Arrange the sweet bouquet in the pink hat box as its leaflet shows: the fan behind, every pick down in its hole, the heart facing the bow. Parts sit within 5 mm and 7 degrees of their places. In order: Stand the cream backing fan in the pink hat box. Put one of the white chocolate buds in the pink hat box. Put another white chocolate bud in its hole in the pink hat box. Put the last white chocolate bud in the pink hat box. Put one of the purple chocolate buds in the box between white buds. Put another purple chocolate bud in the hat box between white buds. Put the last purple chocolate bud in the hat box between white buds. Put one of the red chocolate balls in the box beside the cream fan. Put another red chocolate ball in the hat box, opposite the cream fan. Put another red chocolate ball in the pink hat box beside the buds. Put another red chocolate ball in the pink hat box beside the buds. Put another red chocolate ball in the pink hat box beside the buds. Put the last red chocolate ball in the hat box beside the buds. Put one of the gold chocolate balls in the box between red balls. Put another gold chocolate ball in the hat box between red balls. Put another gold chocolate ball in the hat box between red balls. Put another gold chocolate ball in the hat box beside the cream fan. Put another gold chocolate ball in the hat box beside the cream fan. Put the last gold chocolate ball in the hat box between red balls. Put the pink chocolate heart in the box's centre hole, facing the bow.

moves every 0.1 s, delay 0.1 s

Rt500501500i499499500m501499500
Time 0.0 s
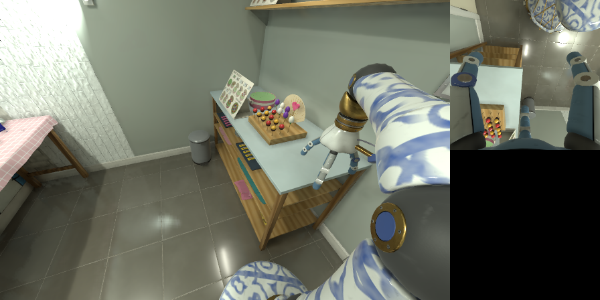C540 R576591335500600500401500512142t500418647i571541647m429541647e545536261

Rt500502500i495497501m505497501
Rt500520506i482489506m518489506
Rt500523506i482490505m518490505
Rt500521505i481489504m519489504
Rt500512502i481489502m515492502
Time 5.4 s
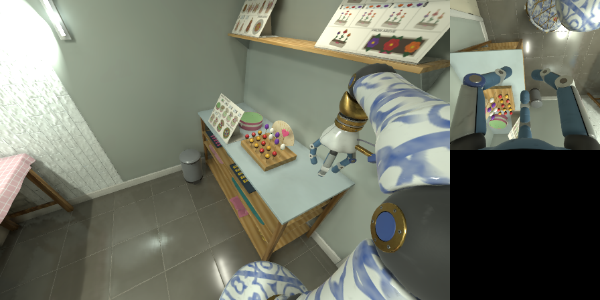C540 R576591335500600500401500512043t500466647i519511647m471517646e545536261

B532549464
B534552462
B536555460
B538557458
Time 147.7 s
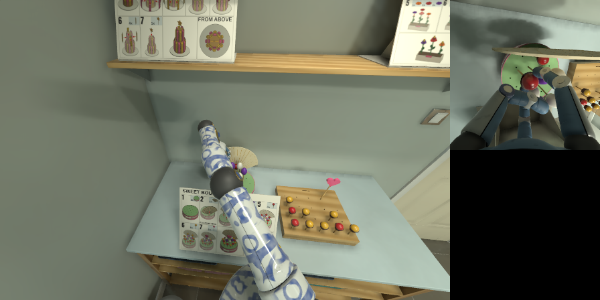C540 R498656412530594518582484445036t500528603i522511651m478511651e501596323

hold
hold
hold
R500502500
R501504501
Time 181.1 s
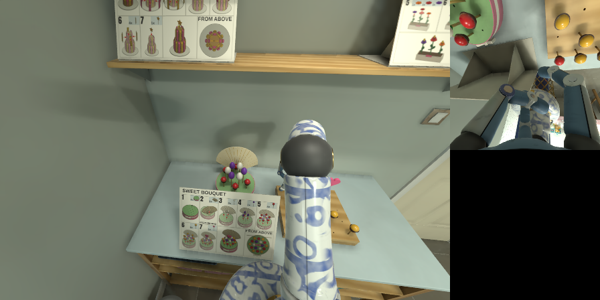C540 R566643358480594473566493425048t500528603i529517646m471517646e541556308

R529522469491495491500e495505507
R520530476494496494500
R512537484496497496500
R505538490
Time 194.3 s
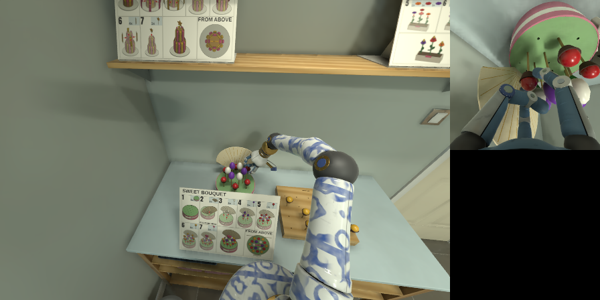C540 R535666407466591523413479456036t500528603i521511651m477511651e570576319

R500505499
R500506500
R500506500
R500506499
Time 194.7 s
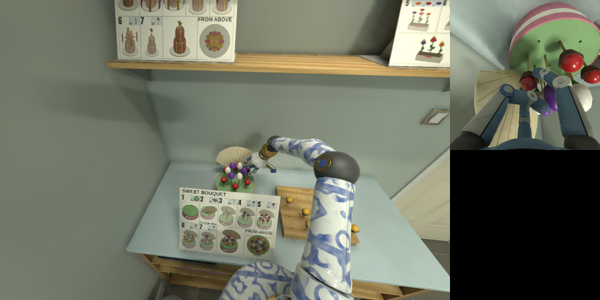C540 R535669407466591524413479456036t500528603i521511651m477511651e570577320

R500506499
R500506500
R500504500
R500502500
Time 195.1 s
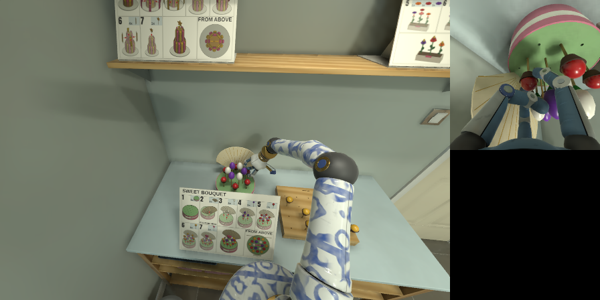C540 R535671407466591524413479456036t500528603i521511651m477511651e570578320

hold
hold
hold
Ri506503500m494503500
Ri505503500m495503500
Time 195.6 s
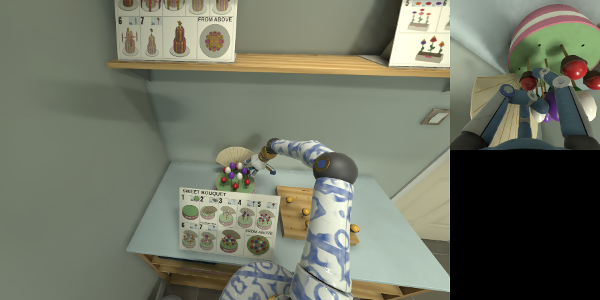C540 R535671407466591524413479456036t500528603i521511651m477511651e570578320

hold
Ri504503499m496503499
Ri504503499m496503499
Rm497503499
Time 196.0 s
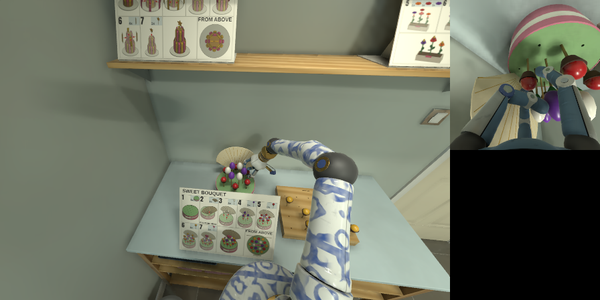C540 R535671407466591524413479456043t500528603i526514650m472514651e570578320

Ri504503499m497503499
Ri503502499m498502499
Ri502502499m499501499
Ri500501499m500500499
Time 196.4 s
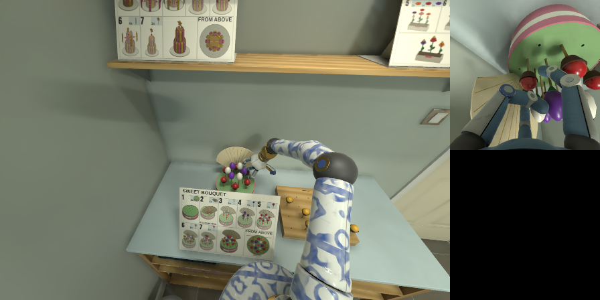C540 R535671407466591524413479456050t500528603i531517649m469518649e570578320

Ri499500498m501500498
hold
R500498500i499499499m502500499
R501492499
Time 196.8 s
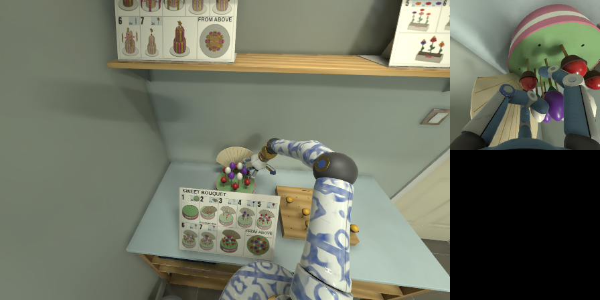C540 R535671407466591524413479456049t500528603i530517647m470517647e570578320

R504485497
R508480494500501500500
R513479490500502500500
R521484484499503500500
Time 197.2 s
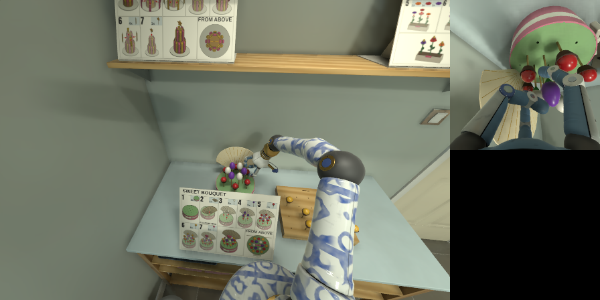C540 R538664405466591525412479457048t500528603i529517647m471517647e572573316

R528491477499505499500
R535497471498508498500
R540500467498510498500
R542503466498511498500
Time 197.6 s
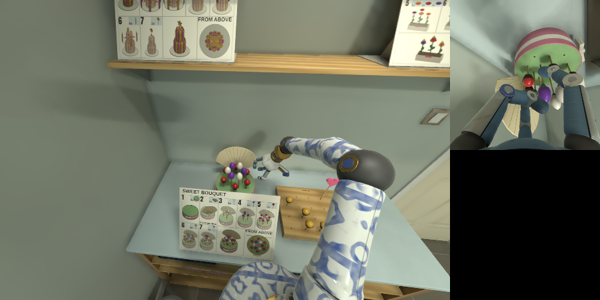C540 R552662394471592527408480467048t500528603i529517647m471517647e577565306

R542505466498511497500
R541506466498512497500
R541506466498512498500e503486477
R540507467499511498500
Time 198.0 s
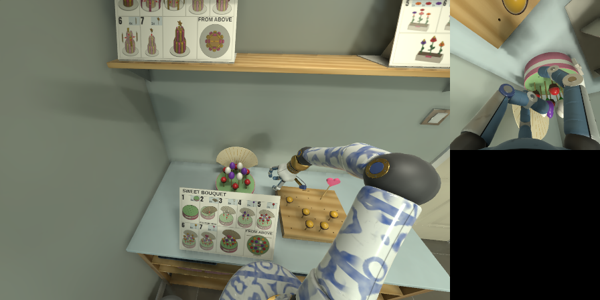C540 R570664379479593530403483484048t500528603i529517647m471517647e580558295

R538507469499509498500
R533506473499507498500
R527505478499506499500
R520506483499504499500
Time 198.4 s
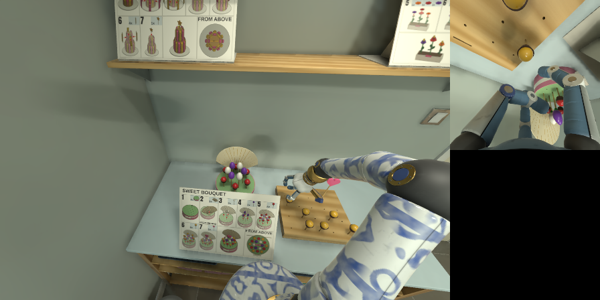C540 R584667368484594531401485495048t500528603i529517647m471517647e583555288

R514505488
R507503494500501500500
hold
R500500500
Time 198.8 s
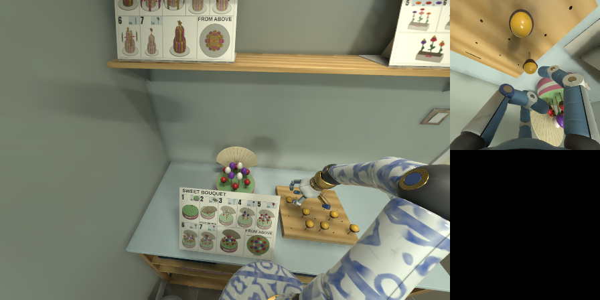C540 R588668365485594531401485497048t500528603i529517647m471517647e585555286

hold
R500501501
R499508503500500499500
R498516505
R497522505
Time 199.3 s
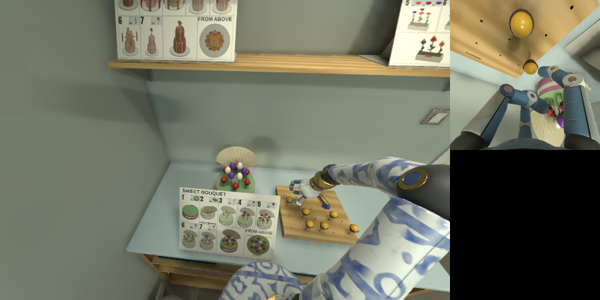C540 R587670366486594531401486497048t500528603i529517647m471517647e585557289

R498524505499500500500
R498521504
R499515503
R500508501
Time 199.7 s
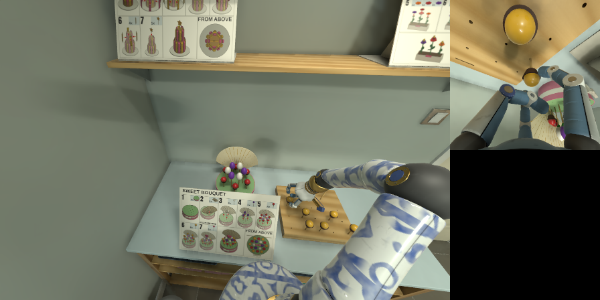C540 R587680367486594530401486497048t500528603i529517647m471517647e588562294

R500502500
hold
hold
Ri494497500m506496500
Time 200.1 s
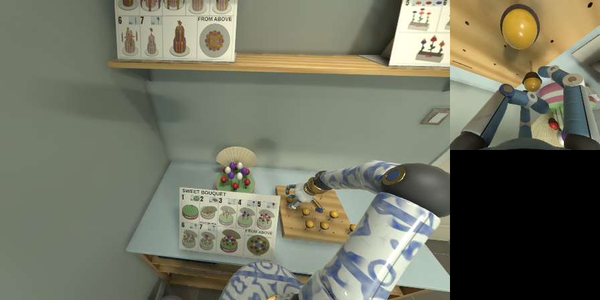C540 R587681368486594530401486497048t500528603i529517647m471517647e588562294

Ri496498501m504497501
Ri496498501m504497501
Ri496498501m504497501
Ri496498501
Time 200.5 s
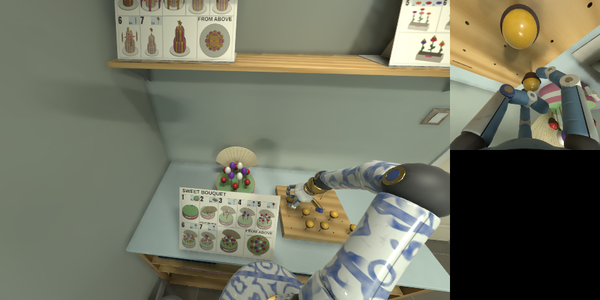C540 R587681368486594530401486497042t500528603i525515648m475514648e588562294

Ri496498501m504498501
Ri496497501m505497501
Rm504498501
Ri496498501m505498501
R500501500i494498500m507498499
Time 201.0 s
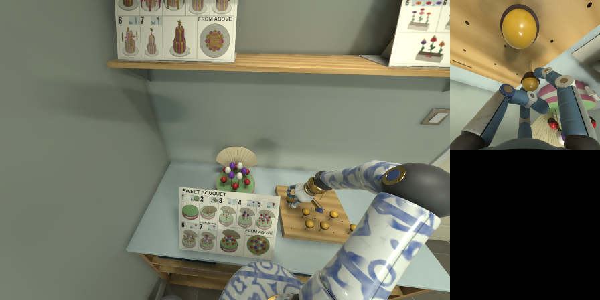C540 R587680368486594530401486497037t500528603i523512650m478512651e588562294

hold
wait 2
R499500500
R499495501
R499487501
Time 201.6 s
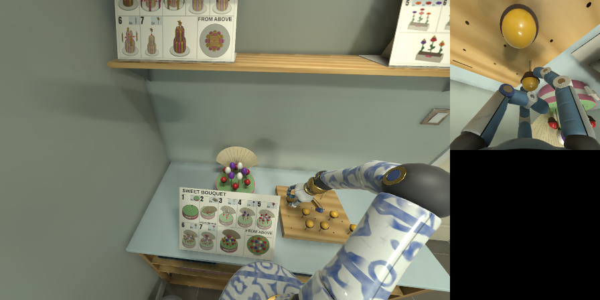C540 R586680368486594530401486497036t500528603i523512651m478511651e587562294

R500477500
R499469499
R494466501
R486466503500499500500
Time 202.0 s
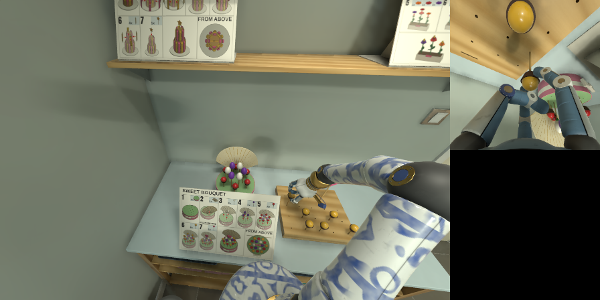C540 R585668368486594531401486498036t500528603i523512651m479511651e583556289

R474468506500498500500
R462470508500497500500
R454473509500497500500
R450476510500497500500
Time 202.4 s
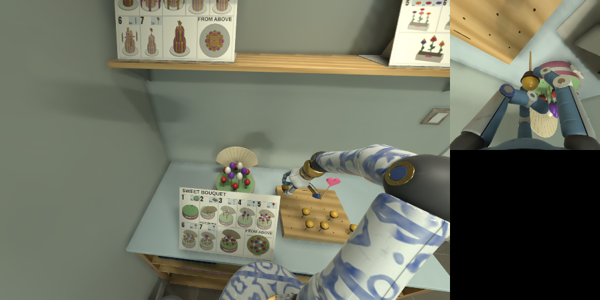C540 R574657370486594530401487495036t500528603i523512651m479511651e576550287

R449478510500496500500
R448479511500496500500
R447480511500496501500
R446480510500496501500
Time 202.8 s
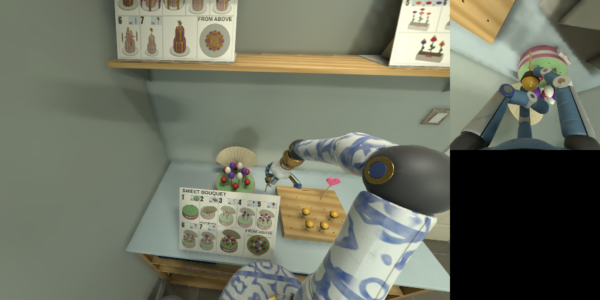C540 R549647375484594530401487489036t500528603i523512651m479511651e563546287

R448480510500496500500
R448481511500496500500
R446485511500496501500
R447489511500497501500
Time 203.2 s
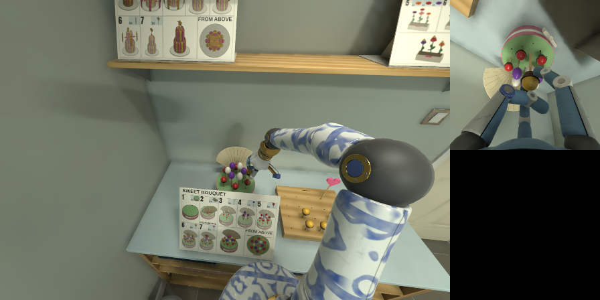C540 R527639379482594528402487484036t500528603i523512651m479511651e555545290

R451496509500497500500
R457504508
R467516506501498501500
R478525504
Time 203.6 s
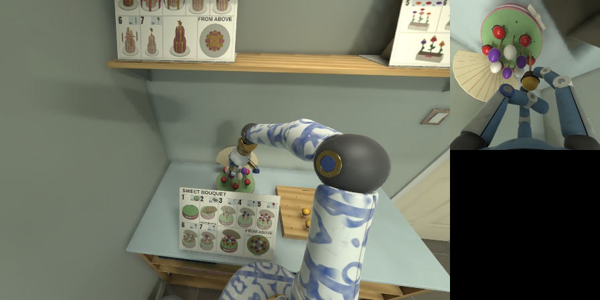C540 R509641383482594528403487480036t500528603i523512651m479511651e549548297

R490532502
R497533500500500500500
R500527500
R500520499
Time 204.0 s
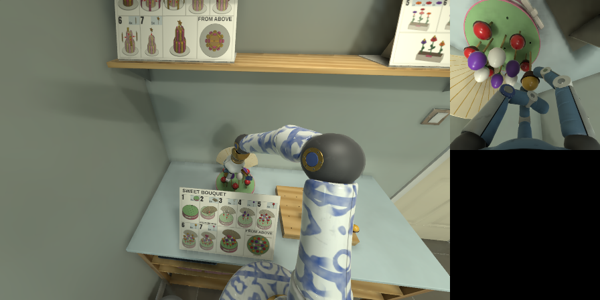C540 R506653383481594528403486480036t500528603i523512651m479511651e547552303

R500511499
hold
hold
hold
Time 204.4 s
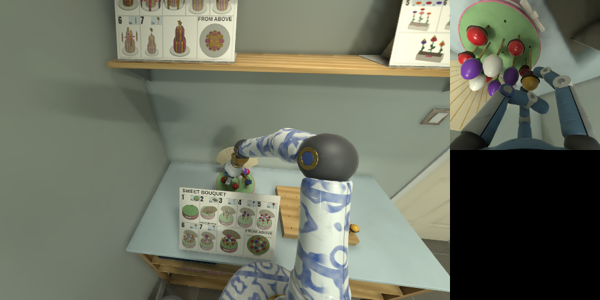C540 R506656383481594528403486480036t500528603i523512651m479511651e547553304

R500500500
R501502500
R501504500
R501506500
R501506500
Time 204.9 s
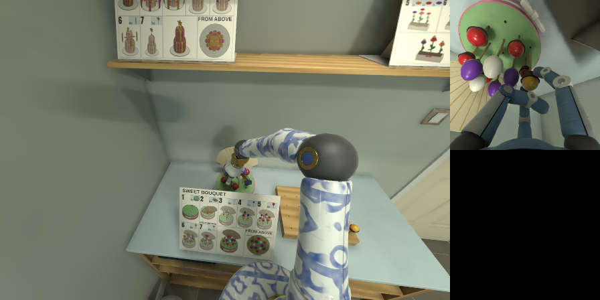C540 R506657383481594528403486480036t500528603i523512651m479511651e547554305

R501506499
R501506499
R500506500
R500505500
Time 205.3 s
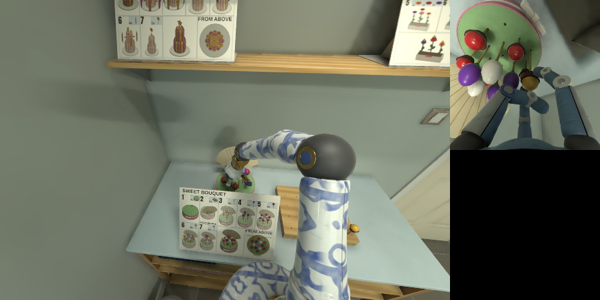C540 R507660383481594528403486480036t500528603i523512651m479511651e547555306

R500505500
R500505500
R499506500
R499506499501500499500
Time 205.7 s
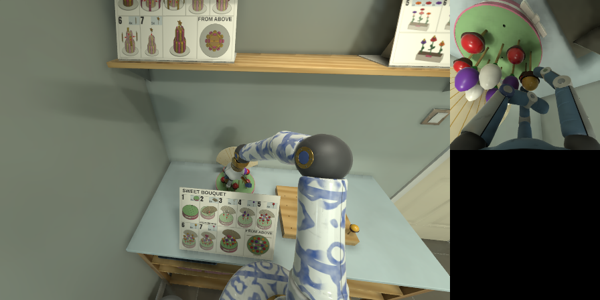C540 R506663383481594528403486480036t500528603i523512651m479511651e547555307

R499505499
R499505499501500499500
R499506499
R499506499500500499500
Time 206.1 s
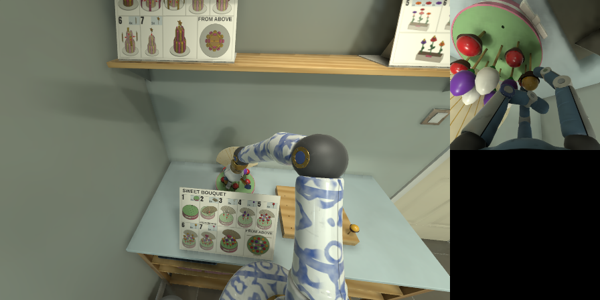C540 R506665383482594529403488479036t500528603i523512651m479511651e545556308

R500506500
R500505500
R500503500
hold
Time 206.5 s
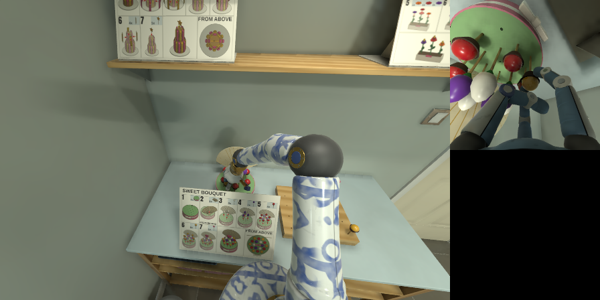C540 R506667383483594529403488480036t500528603i523512651m479511651e545557309

hold
Ri505503500m494504500
Ri506504500m495503500
Rm495503500
Ri504503499m496503499
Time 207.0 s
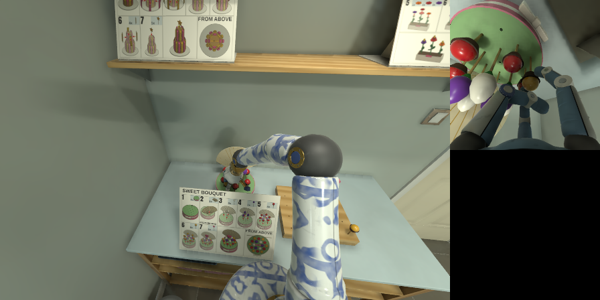C540 R506668383483594529403489480042t500528603i527514651m475513651e545557309

Ri504503499m496503499
Ri504503499m496503499
Ri503503499m496503499
Ri502502499m497502499
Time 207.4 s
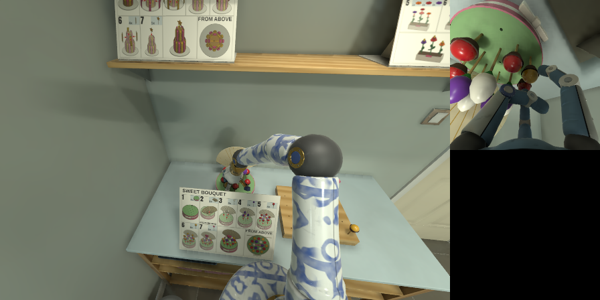C540 R506667383483594529403489480049t500528603i531517650m471516650e545557309

Ri500501499m499501499
Ri500500499m500500499
Ri499499498m501500498
Rm501499498
R500498500i498499499
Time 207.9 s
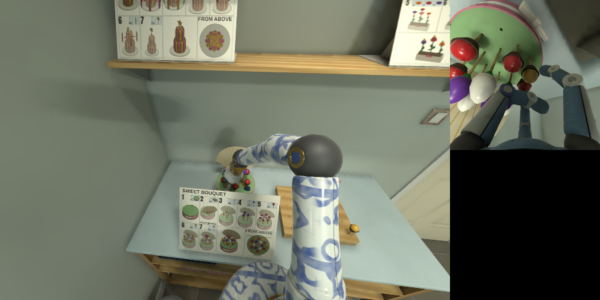C540 R506668383483594529403489480050t500528603i531518648m470517647e545557309

R500492500i498499499
R501483500
R503473499
R507468498500501500500
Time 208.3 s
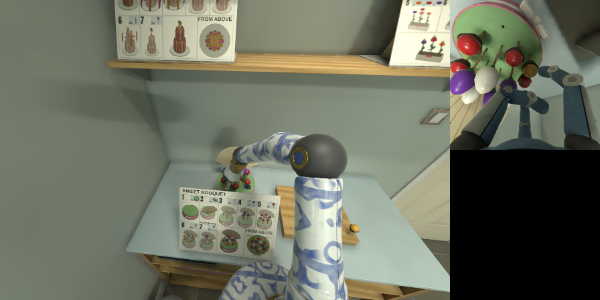C540 R506661383483594529403489480048t500528603i529517647m470517647e546554305

R516468495499502501500
R528474493498504503500
R541482490496506505500
R550490487495508506500
